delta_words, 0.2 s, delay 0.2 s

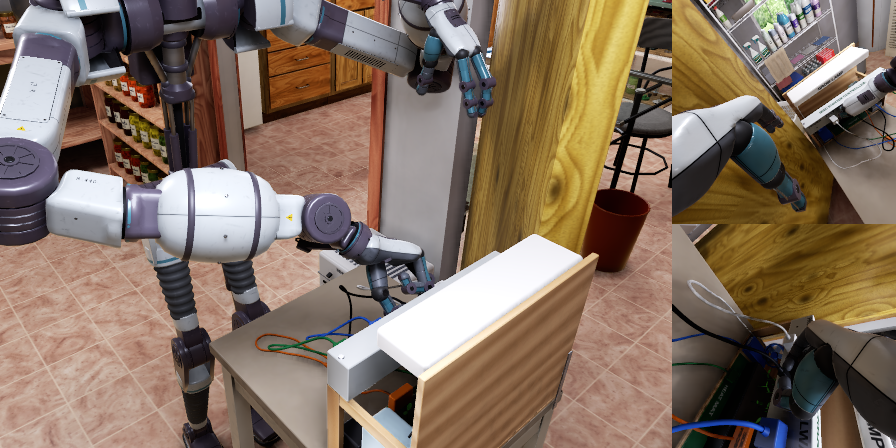R 144 680 792, 39 81 -44, 80 -5 60, 5, tips 25 39 133, 27 73 136, 9 56 79. L 218 392 1089, 0 100 0, -60 0 80, 119, tips 21 13 152, 30 -130 154, 6 -130 154. Camera 873, 0 53 85, 100 0 0

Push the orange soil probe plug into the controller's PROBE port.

R left 34 up 41 away 27 ccw 1 open 7t499495500i499508499m500498512 L right 0
